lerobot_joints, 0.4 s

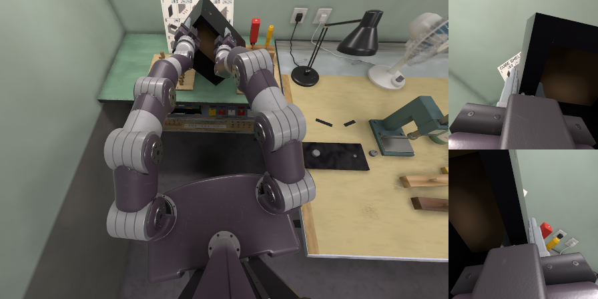R joints -9 49 21 64 30 -47 -66, 777 -158 1080, 98 -21 -2, -13 -69 71, 20. L joints -16 53 27 37 5 -28 -50, 808 -12 1117, 97 -23 1, -16 -69 -71, 21. Torso joints 695. Base. Camera 7 -12 1548, 40 -7 -91, -18 -98 0
{"right_j1.pos": -9.0, "right_j2.pos": 48.5, "right_j3.pos": 20.6, "right_j4.pos": 64.3, "right_j5.pos": 29.7, "right_j6.pos": -46.6, "right_j7.pos": -66.4, "right_grip.pos": 22, "left_j1.pos": -15.8, "left_j2.pos": 52.8, "left_j3.pos": 26.8, "left_j4.pos": 37.2, "left_j5.pos": 5.3, "left_j6.pos": -27.8, "left_j7.pos": -49.7, "left_grip.pos": 22, "t1.pos": 695.3, "forward.pos": 0.0, "left.pos": 0.0, "turn_left.pos": 0.0}

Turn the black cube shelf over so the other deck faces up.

{"right_j1.pos": -12.9, "right_j2.pos": 53.0, "right_j3.pos": 16.8, "right_j4.pos": 61.5, "right_j5.pos": 34.7, "right_j6.pos": -48.0, "right_j7.pos": -91.7, "right_grip.pos": 0, "left_j1.pos": -11.7, "left_j2.pos": 58.8, "left_j3.pos": 28.6, "left_j4.pos": 34.6, "left_j5.pos": -1.5, "left_j6.pos": -33.1, "left_j7.pos": -22.5, "left_grip.pos": 0, "t1.pos": 695.8, "forward.pos": 0.0, "left.pos": 0.0, "turn_left.pos": 0.0}
